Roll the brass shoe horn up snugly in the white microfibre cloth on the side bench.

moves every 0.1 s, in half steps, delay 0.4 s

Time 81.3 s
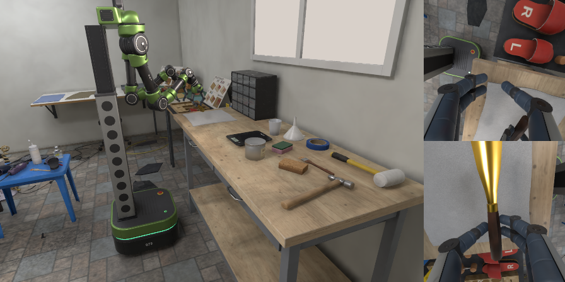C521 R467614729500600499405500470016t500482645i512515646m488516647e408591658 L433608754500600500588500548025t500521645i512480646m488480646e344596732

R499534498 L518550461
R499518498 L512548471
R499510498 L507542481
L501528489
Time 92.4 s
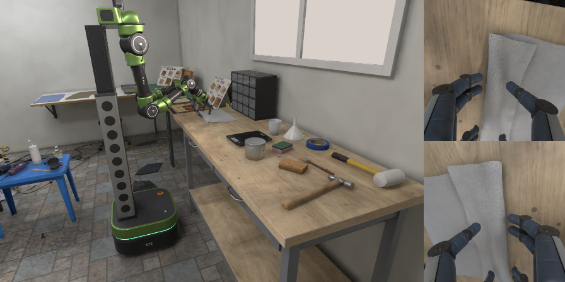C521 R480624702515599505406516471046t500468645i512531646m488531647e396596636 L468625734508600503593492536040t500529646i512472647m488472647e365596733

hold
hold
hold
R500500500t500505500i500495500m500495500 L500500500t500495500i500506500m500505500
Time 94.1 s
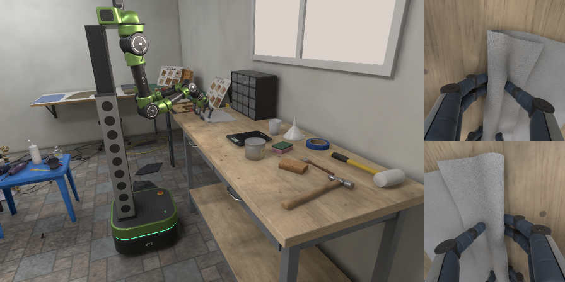C521 R481630703514599504405514471028t500476646i512522647m488521647e397596636 L469630734509600503593491536026t500525646i512481647m488482647e364596733

Rt500501500i500494500m500494500 Lt500476490i500518493m500518491
Rt500500501i500494499m500493499 Lm500518492
Rt500501500i500493499m500493499
Rt500501500i500493499m500492499
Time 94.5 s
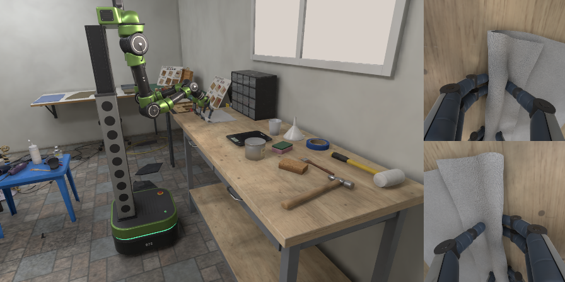C521 R481630703509600503405509471022t500476646i512516647m488515647e399596638 L469630734508600503593491536026t500526646i512482647m488484648e364596733

Ri500493499m500492499
R500500500499500504500i500492499m500491499 L500498500499500504500
R502498499495500512500m500496498 L502494501495500512500
R504494501492500521500t500502500i500491499 L505490503492500521500
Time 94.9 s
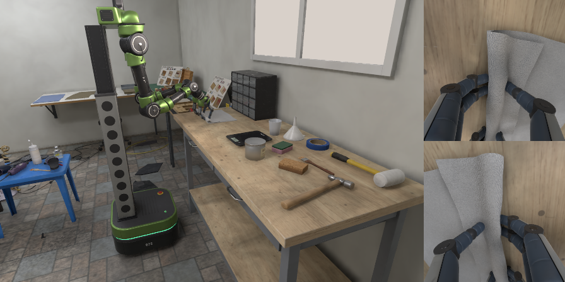C521 R481630703509600503405509471021t500475646i512513647m488513648e399596638 L469630734508600503593491536024t500525645i512483646m488485647e364596733

R507488502490500530500t500506498i500493497m500491496 L507486504490500528500
R511482503487500541500t500515495i500487494m500485494 L511480503487500539500
R516476506482500553500t500522492i500482490m500479491 L516474506484502551500
R521470506479500563500t500523491i500481490m500479490 L521468506480502560500i500516494
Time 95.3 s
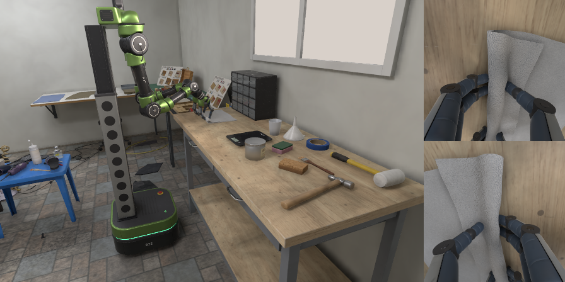C521 R481630703508600503405508471020t500473646i512510648m488510649e400596639 L469630734507600503593492536023t500525645i512483646m488485647e366596733

R523464508476500568500t500520493 L523464508478502565500
R523462506476500568500 L523462508476500568500
R521462506476500568500 L521462506476500568500
R518468505478500565500 L518466505477500563500
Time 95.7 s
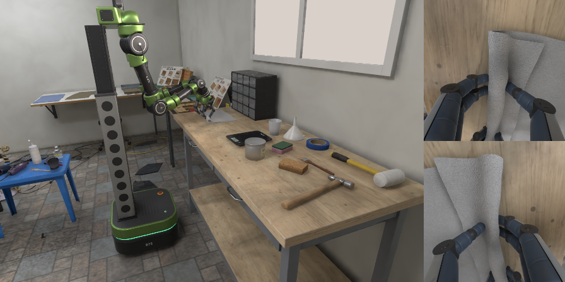C521 R482627703486599495406485471013t500477644i512507648m488508648e410593647 L471628735485599495592516536023t500525645i512483646m488485646e380593734

R516474506481500562500 L516474506480500560500
R514486504483502549500 L514486506483500547500
R511500503491500532500 L512500505490500530500
R511512503m500480490 L509512503494500514500
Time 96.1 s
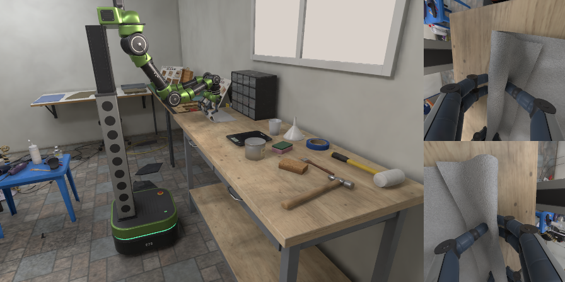C521 R485623704453587483417450475009t500481643i512507648m488507648e431582660 L474623736452586484581550531023t500524645i512483646m488485646e404582736

R511520503499500504500 L512520505
R516522506 L516522506499500498500
R521522506501500496500 L521522508501500496500
R525520507502500493500 L526518509502500493500
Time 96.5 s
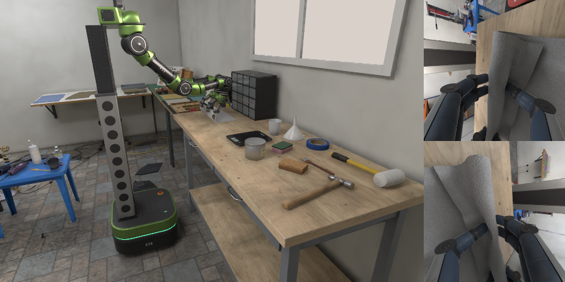C521 R488619705426562474440422483009t500481643i512507648m488507648e447568668 L477619737426562474557579523023t500524645i512483646m488485646e421569740

R525514507503500491500 L526514509503500491500
R523510508503500489500 L523508508505500488500
R521506506503500489500 L519506507504500486500t500478492
R514504504503500491500 L514502506503500489500
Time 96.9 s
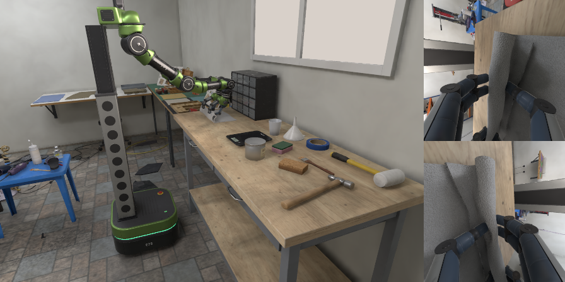C521 R491622706425560474442420483008t500481643i512507648m488507648e451563670 L479622738424560474556580523023t500524645i512483646m488485646e426563741

R507502502 L507500504502500493500
R502500499 L502498501501500496500
hold
hold
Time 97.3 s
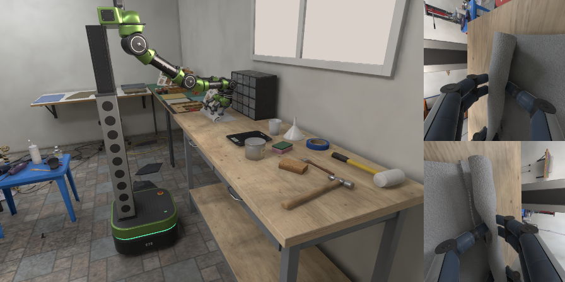C521 R495625708428564475438423482008t500482643i512507648m488507648e453559672 L484625739427564475559577524023t500524645i512483646m488485647e428560741

hold
hold
R498500499499500498500 L498498499501500498500
R498500499502500491500t500512496i500486492m500484491 L500498500502500493500t500481493i500513495m500513494
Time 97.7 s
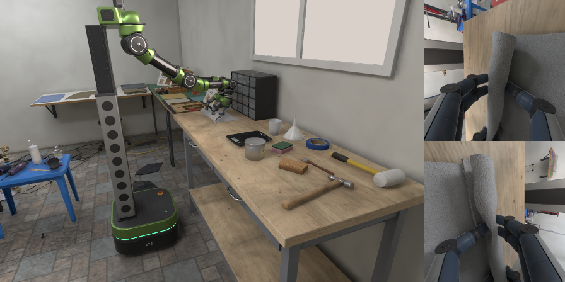C521 R497625709430567475436425481008t500482643i512507648m488507648e454559672 L486625740430567476562574525023t500524645i512483646m488485647e428560741

R499498498506500484500t500501500i500502497m500501497 L500498500506500486500t500492498i500502499m500501498
R499498498508500477500t500490503i500518499m500518499 L500496500508500477500t500503500i500491500m500489500
R499498498510500472500t500486503i500522499m500522499 L500496500510500470500t500507501i500488501m500486500
R500498500511500467500t500485503i500523500m500523499 L502496501511500467500t500508501i500488500m500486500
R502498501511500466500t500493501i500512500m500512499 L505498503511500466500m500492500
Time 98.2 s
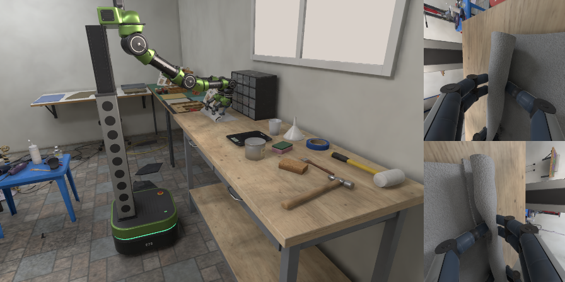C521 R497625709431568476435426481009t500482643i512508648m488508648e453560672 L486625740431568476563573525023t500524645i512483646m488485647e428561741

R507496504513500465500i500504500m500504500 L507498504513500465500t500502500i500497500m500497500
R514494504512500463500 L512494505512500463500
R521486502514502463500i500499500 L517488509514500463500t500499500i500501500m500501500
R529478498513502461500m500499500 L524480518513498461500
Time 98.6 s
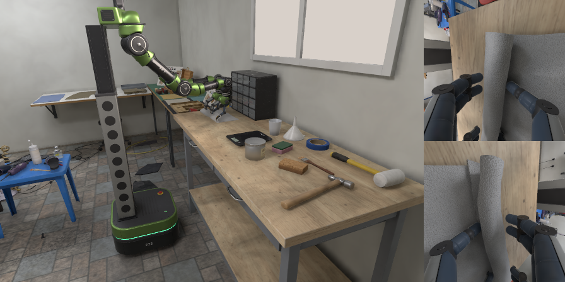C521 R498625709442579480425438477040t500470646i512527647m488527647e445570667 L487625740442579480574561529040t500530645i512472647m488472647e419570739

R542470488513502459500 L527470536515496458500
R554466471512504457500 L529466554515496458500
R567472451511506459500 L529470564515494460500
R572482435510508464500 L531482568514492464500
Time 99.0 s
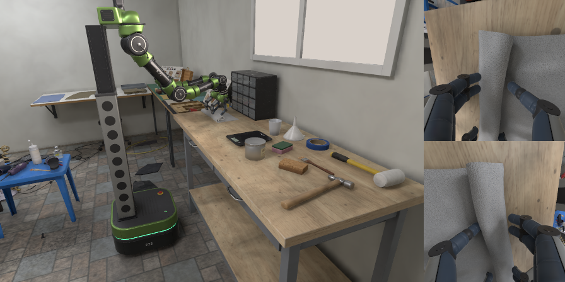C521 R502625710463592487412461473047t500468646i512532647m488532647e437577663 L490624742463592487586539533045t500531646i512469647m488469647e411578738

R568498440508508471500 L528496560510492472500
R556506456506508477500 L525506551508492479500
R535508477 L516508533
R516504491502502493500
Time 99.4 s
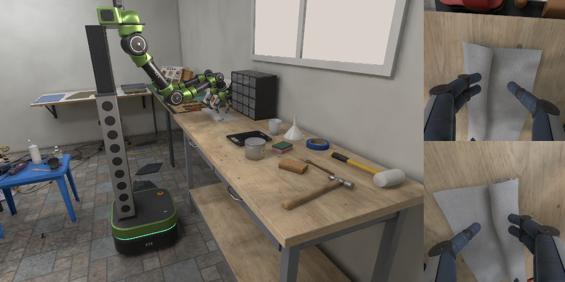C521 R512620705486599495405485474046t500468646i512531647m488531647e433582658 L496620751486599495591515538044t500531646i512470646m488470647e404582739

hold
hold
hold
R522510517500492500500t500505500i500496500m500496500 L505510509500492500500t500496500i500504500m500504500
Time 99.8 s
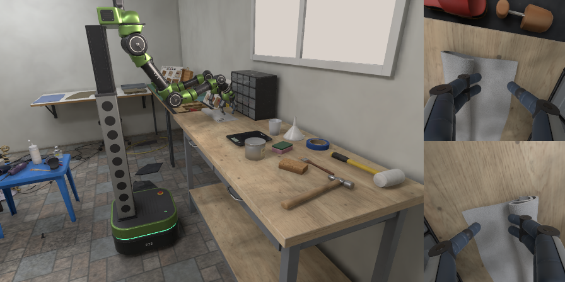C521 R521621698497600499403497477046t500468646i512531647m488531647e432584653 L500621759497600499591503542044t500531646i512470646m488470647e402584741

R545522531500486500500t500506500i500495500m500495500 L511524517500486500500t500495500i500505500m500505500
R551534533t500506500i500495500m500495500 L518536520500486500500t500495500m500505500
R540538522500492500500i500495500m500495500 L519540515t500497500m500502500
R520536511t500507498i500495499m500495499 L513536509t500489497i500508498m500508498
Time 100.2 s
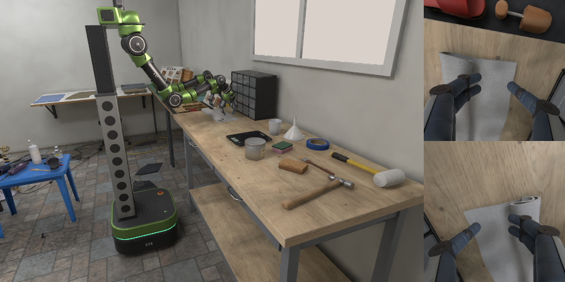C521 R522621698498600499403498477046t500468646i512531647m488531647e432584653 L500621759498600499591502542044t500531646i512470646m488470647e402584741

R507530502t500501500i500498500m500498500 L505528503t500496499i500503500m500503500
R500520500 L500520500t500501500i500500501m500500501
R498514499 L498512499i500498501m500497501
Rt500499500 Lt500504501
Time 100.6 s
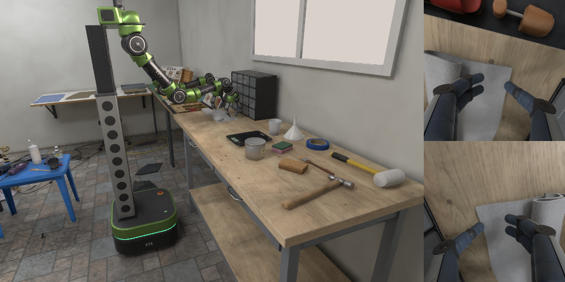C521 R530627703497600498404497471034t500474646i512525646m488525647e438580656 L504627762497600499587503548033t500525645i512475646m488475646e404582742

Lm500499500
L498502501t500502501i500499500
hold
Lt500502501
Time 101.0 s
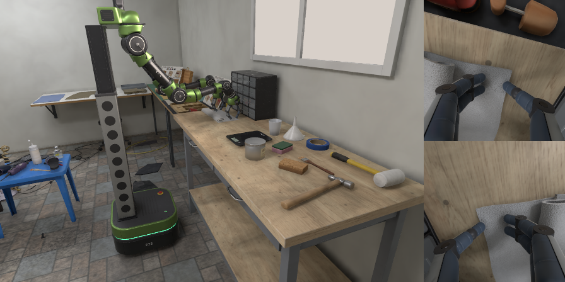C521 R530630703498600499405498470031t500475646i512524646m488524647e439579657 L504630763498600499587503549029t500523645i512477647m488477647e404582742

Lt500503501
Rt500505500i500495500m500495500 Lt500496500i500504500m500505500
hold
Rt500505500m500495500 Lt500495500i500505500m500505500
Rt500505500i500495500m500495500 Lt500495500i500505500m500505500
Rt500505500i500495500m500495500 Lt500495500i500505500m500505500
Rt500505500m500495500 Lt500495500i500505500m500505500
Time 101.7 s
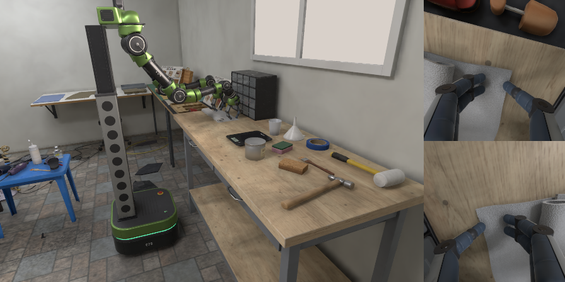C521 R530630703498600499405498470028t500477645i512522646m488522647e439579657 L504630763498600499587502548028t500523645i512478646m488478647e404582742

Rt500505500i500495500m500495500 Lt500495500i500505500m500505500
Rt500505500i500495500m500495500 Lt500495500i500505500m500505500
Rt500505500i500495500m500494500 Lt500495500i500505500m500506500
Rt500505500i500495500m500494500 Lt500495500i500505500m500506500
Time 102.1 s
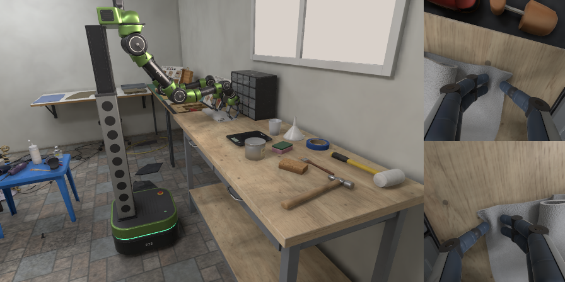C521 R530630703498600499405498470018t500482645i512518646m488517647e439579657 L504630763498600499587502549018t500518645i512482646m488483647e404582742

Rt500505500i500495500m500494500 Lt500495500i500506500m500506500
Rt500505500i500494500m500493500 L498502499t500494499i500506499m500507499
Rt500506499i500493499m500493499 Lt500499499i500507499m500508499
Rt500501500i500492499m500492499 Li500503499m500508499
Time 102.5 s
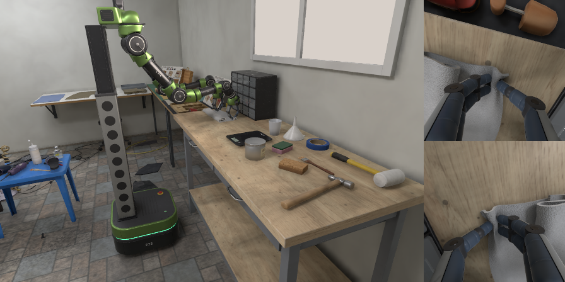C521 R530630703498600499405498470008t500488646i512513647m488513647e439579657 L504630763498600499587502549008t500512645i512487647m488487647e404582742

Rt500502499i500496498m500496498 Lm500508499
Rt500512495i500490496m500488495 Lt500491497i500507497m500507497
Rt500522489i500483492m500481491 Lt500481492i500514494m500513493
Rt500528483i500478488m500476487 Lt500473486i500521490m500520489
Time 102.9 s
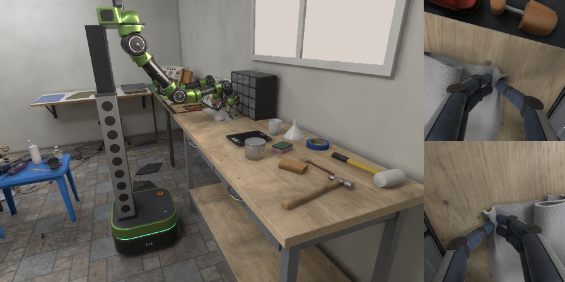C521 R530630703498600499405498470002t500491646i512511648m488509648e439579657 L504630763498600499587502549005t500512646i512489648m488491648e404582742

R499498498i500479489 L498498501t500473484i500523489m500520488
R499490498 L498490501t500475485
R498480499 L498480501i500519490
R498468499 L498468501
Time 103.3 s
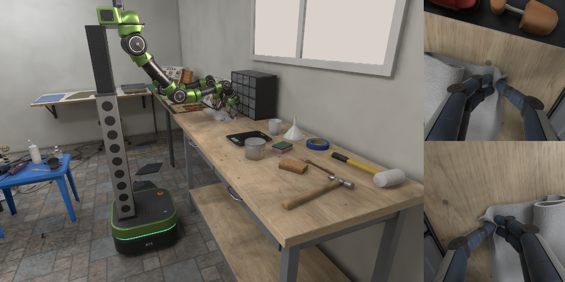C521 R530630703498600499405498470000t500493646i512508647m488508648e439579657 L504630763498600499587502548002t500511646i512489647m488494647e404582742

R498466499 L498468499
L496476499
hold
L498496501
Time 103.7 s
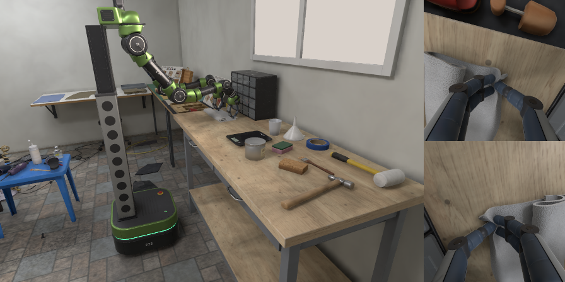C521 R530629703498600499405498470000t500493645i512507646m488507648e439579657 L504629763498600499587503548000t500508645i512493646m488494647e405582742

hold
hold
R474480489 L477480492
R450462479 L455462482501500498500
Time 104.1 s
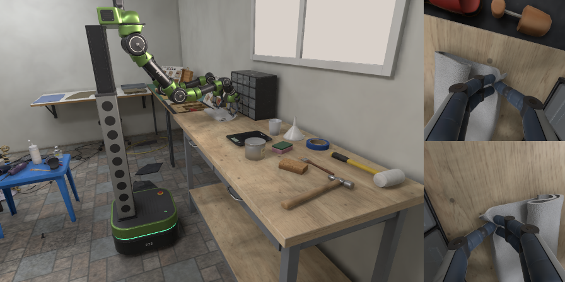C521 R530625703498600499405498470000t500493645i512507646m488507648e439579657 L504625762498600499587503548000t500508645i512493646m488494647e405582742

R431444470 L436446473
R426440470 L429440471
R428446469499500502500 L429446471499500504500
R431460472496500507500 L433460472497500509500
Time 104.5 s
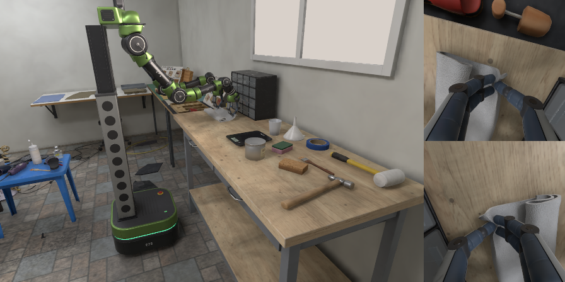C521 R529624703498600499405498470000t500493645i512507646m488507648e438579657 L503624762498600499587503549000t500508645i512493646m488494647e404582742

R433484472495500512500 L436484473494500514500
R436506473494500516500 L436506473492500517500
R436530473492500517500 L436528475492500517500
R441540476492500517500 L441540476492500517500
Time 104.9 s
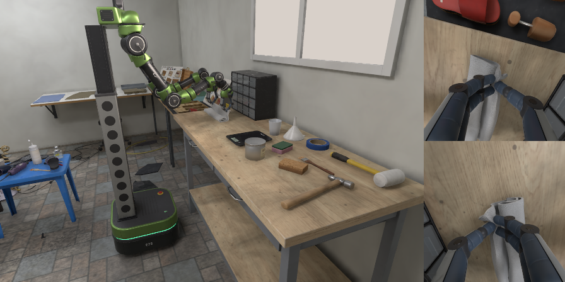C521 R518615698499600499405498470000t500493645i512507646m488507648e430585653 L493615758499600499587501549000t500508645i512493646m488494646e396587739

R450546479492500517500 L451546481492500517500
R464540484492500517500 L464542486494500516500
R479528492 L479528492
L490514495498500507500
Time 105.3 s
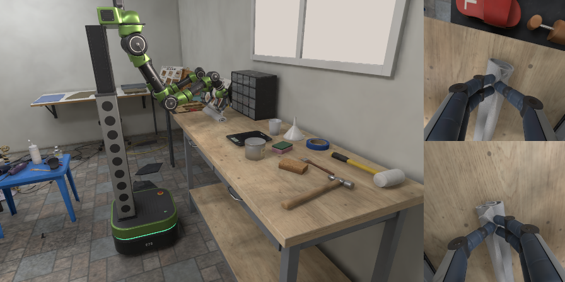C521 R506616693490599496405489471000t500493645i512507647m488507648e425588650 L481616753490599495587511548000t500508645i512493646m488494647e391589738

R496504499
hold
hold
hold
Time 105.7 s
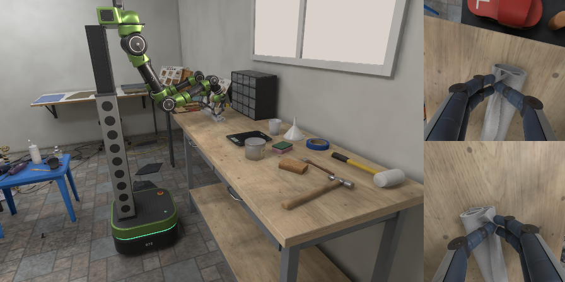C521 R500622690482598492406480471000t500494645i512507647m488507648e422589648 L475622750482598492585520548000t500508644i512493646m488494647e388590738

L498498501
R499498498499502502500t500522487i500483491m500480489 Lt500479488i500516492m500517491
R502496499498502507500t500508494i500495496m500493495 L501496502497500505500t500492495i500504496m500505496
R499494498497500509500t500491499i500509499m500508498 L498496501496500507500t500508500i500491500m500490499
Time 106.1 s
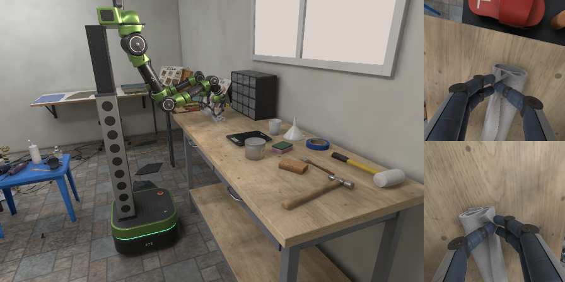C521 R500623690481598492406480471000t500494645i512507647m488507648e422589648 L475623750481598492585521548000t500508644i512493646m488494647e388590738

R498496499t500485500i500514500m500513499 L496496499496500507500t500514501i500487500m500486500
R493496496497500505500t500483502i500515501m500514500 L491496497t500516502i500486501m500485501
R488496495i500509501m500509501 L488496495499500502500i500491501m500490501
R481494493t500496501i500503501 L483496492t500503500i500497500m500497500
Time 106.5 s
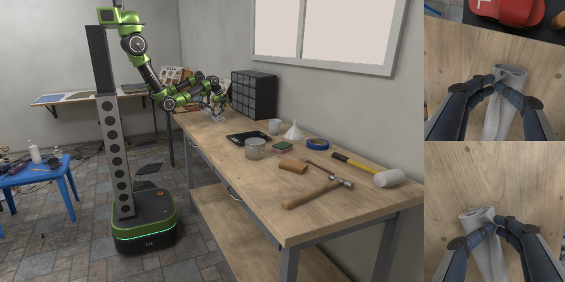C521 R500622690479597491407477472000t500493644i512508646m488508647e423589649 L475622750480597491585522548000t500508644i512492646m488493646e388590738

R474496491m500501500 L476496490
R469498488t500501500i500499500m500499500 L469498486i500501500
R464500486t500501500 L464498486t500499500
R462502484 L462500484
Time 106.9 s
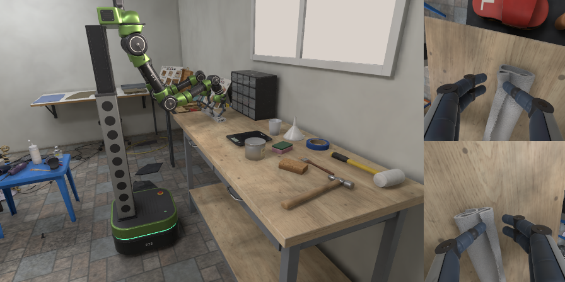C521 R499622690476597490407474472028t500477646i512522646m488521646e424588649 L474622750477597489584525547028t500523645i512478647m488478647e390590738

R459504483 L460504485
R462504484 L462506484
R464506486 L464506484
R467500487502500499500 L466500485502500499500
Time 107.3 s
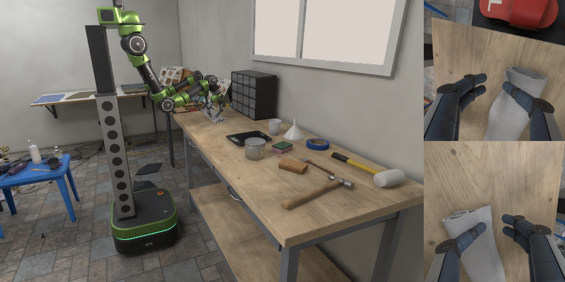C521 R494622688476597490407474472026t500477646i512521647m488521647e421590648 L469622748477597489584526547027t500522645i512479646m488479646e386591737

R469490486503500495500 L469490486503500495500
R473468485505500488500 L471468492505500488500
R478440483508500479500 L474440497508500479500
R490414480511500474500 L479414508511500474500
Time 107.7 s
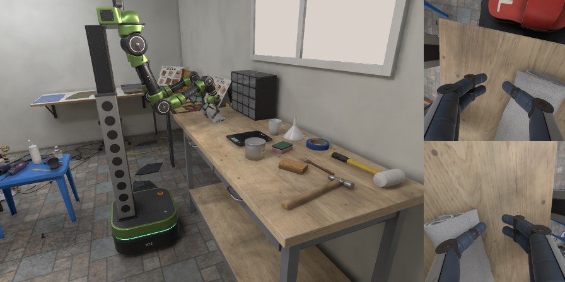C521 R488623685477597490407475472026t500478646i512521647m488521647e415592645 L463623745477597489584526547026t500522645i512479646m488479646e380593736

R501400477512502471500 L485400519512498471500
R491408469509504474500 L472408517512496476500
R461430459507506481500 L442430501509494481500
R443456463505506488500 L431456487505494488500
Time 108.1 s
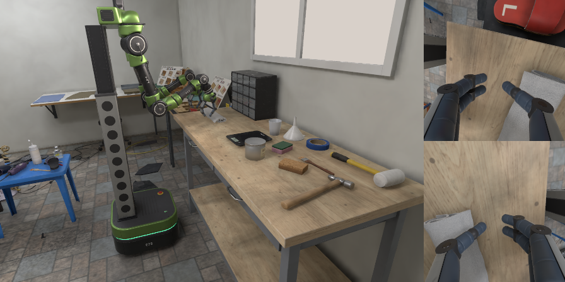C521 R484617683484599493406483471026t500478646i512521647m488521647e409594641 L458617744485599493586517548026t500522645i512479646m488479646e374595735

R453478474 L448478486
R476490488
hold
L500502500501500502500
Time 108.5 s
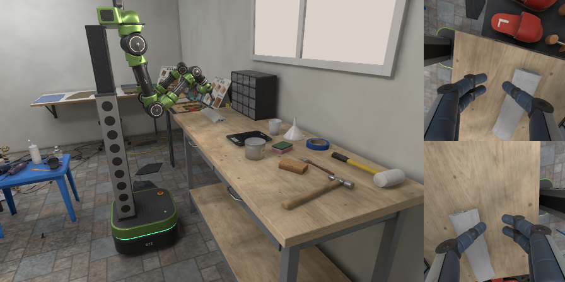C521 R482603678499600499404498473026t500478646i512521647m488521647e405595639 L453603746499600499586502551026t500522645i512479646m488479646e369596735

L500500500
hold
hold
hold
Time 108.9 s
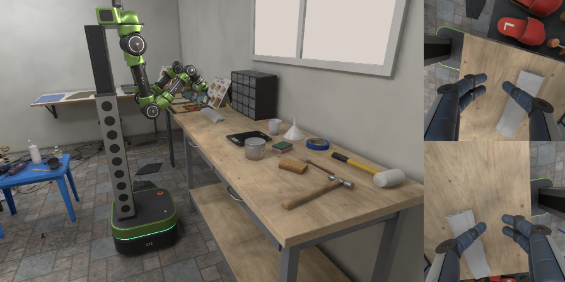C521 R478601675500600500403500474026t500478646i512521647m488521647e400596636 L448601744501600499586500552026t500522645i512479646m488479646e364596734

R496498499
L498500499
hold
hold
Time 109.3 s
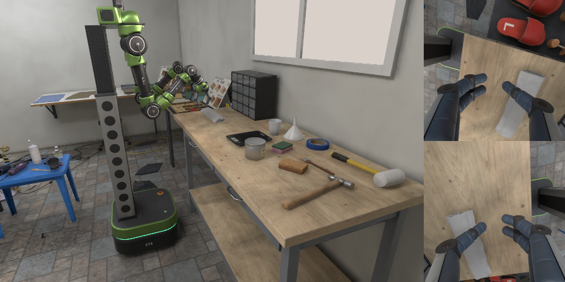C521 R478601675500600500403500474026t500478646i512521647m488521647e401596636 L448601744500600500586500552026t500522645i512479646m488479646e364596734

hold
hold
hold
R498500499
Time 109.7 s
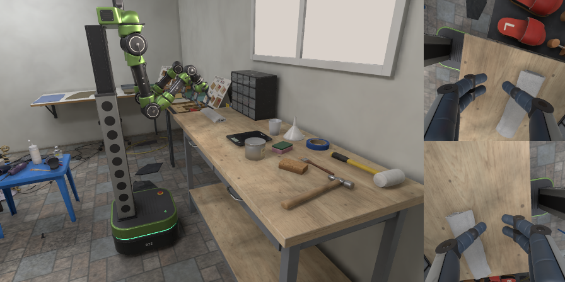C521 R478601675500600500403500474026t500478646i512521647m488521647e401596636 L448601744500600500586500552026t500522645i512479646m488479646e364596734

hold
hold
hold
hold
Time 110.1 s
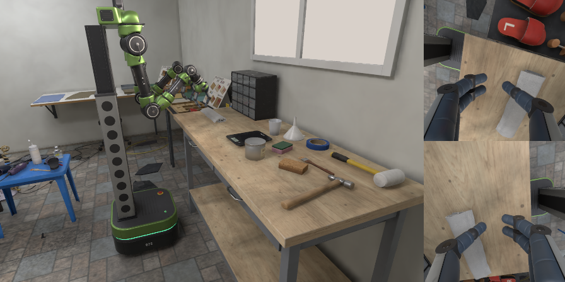C521 R478601675500600500403500474026t500478646i512521647m488521647e401596636 L448601744500600500586500552026t500522645i512479646m488479646e363596734

hold
hold
hold
hold
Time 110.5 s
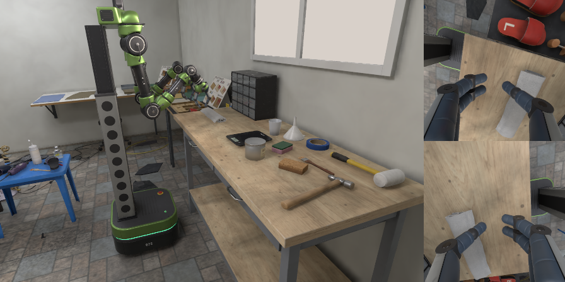C521 R477601675500600500403500474026t500478646i512521647m488521647e400596636 L448601744500600500586500552026t500522645i512479646m488479646e363596734

done
